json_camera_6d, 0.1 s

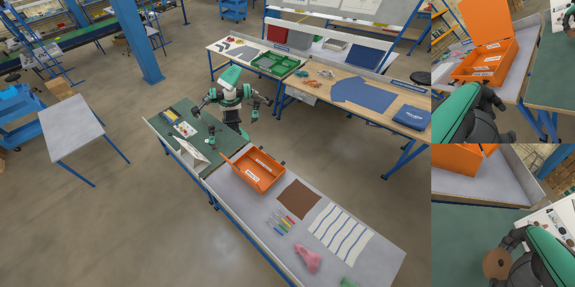R -14 32 2026, 12 62 77, -6 78 -62, 49, tips 15 15 124, 23 80 126, 6 79 125, -10 42 56, -22 41 51. L 410 -249 2038, -7 67 73, 14 -72 68, 23, tips 15 -21 124, 15 -73 125, 6 -43 74, -10 -40 66, -21 -39 60. Base. Camera 1656, -12 -62 -78
{"right": {"position": [-0.014, 0.032, 2.026], "rotation": [0.991, -0.026, -0.129, -0.060, 0.780, -0.623], "gripper": 0.049, "thumb": [0.015, 0.015, 0.124], "index": [0.023, 0.080, 0.126], "middle": [0.006, 0.079, 0.125], "ring": [-0.010, 0.042, 0.056], "little": [-0.022, 0.041, 0.051]}, "left": {"position": [0.410, -0.249, 2.038], "rotation": [-0.987, -0.153, 0.044, 0.142, -0.722, 0.677], "gripper": 0.023, "thumb": [0.015, -0.021, 0.124], "index": [0.015, -0.073, 0.125], "middle": [0.006, -0.043, 0.074], "ring": [-0.010, -0.040, 0.066], "little": [-0.021, -0.039, 0.060]}, "base": [0.000, 0.000, 0.000]}

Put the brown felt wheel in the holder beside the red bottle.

{"right": {"position": [-0.027, 0.014, 2.033], "rotation": [0.991, -0.027, -0.129, -0.059, 0.782, -0.620], "gripper": 0.034, "thumb": [0.015, 0.028, 0.122], "index": [0.023, 0.073, 0.125], "middle": [0.006, 0.072, 0.124], "ring": [-0.010, 0.042, 0.056], "little": [-0.021, 0.041, 0.052]}, "left": {"position": [0.410, -0.249, 2.038], "rotation": [-0.987, -0.153, 0.045, 0.142, -0.722, 0.677], "gripper": 0.022, "thumb": [0.015, -0.020, 0.124], "index": [0.015, -0.073, 0.125], "middle": [0.006, -0.043, 0.074], "ring": [-0.010, -0.040, 0.065], "little": [-0.021, -0.039, 0.059]}, "base": [0.000, 0.000, 0.000]}
